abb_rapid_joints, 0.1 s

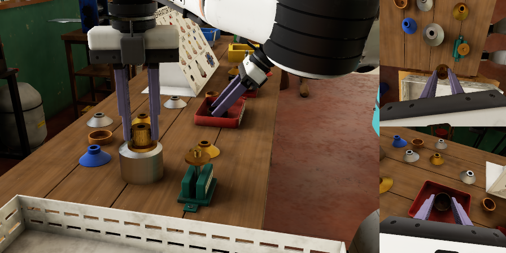R joints -8 53 0 130 -143 71 28, 465 -337 24, 64 4 -77, 7 -100 0, 53. L joints 95 19 -82 64 -90 101 144, 568 124 159, 0 0 -100, -99 -14 0, 32. Torso joints 311. Base. Camera 422 683 416, 11 -91 -40, -99 -11 -1
T_ROB_R: MoveAbsJ [-7.6,52.8,0.5,130.0,-142.9,71.4,28.2], vmax, fine, tool0;
T_ROB_R: g_MoveTo 53.1;
T_ROB_L: MoveAbsJ [94.7,18.7,-81.9,64.4,-90.2,100.7,144.0], vmax, fine, tool0;
T_ROB_L: g_MoveTo 32.1;
Set_torso [310.9];
Set_base [0.0,0.0,0.0];

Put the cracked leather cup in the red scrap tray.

T_ROB_R: MoveAbsJ [-7.9,52.9,0.7,130.0,-143.0,71.3,28.2], vmax, fine, tool0;
T_ROB_R: g_MoveTo 67.1;
T_ROB_L: MoveAbsJ [94.8,18.7,-81.9,64.4,-90.2,100.7,144.0], vmax, fine, tool0;
T_ROB_L: g_MoveTo 0.0;
Set_base [-0.2,0.0,0.0];
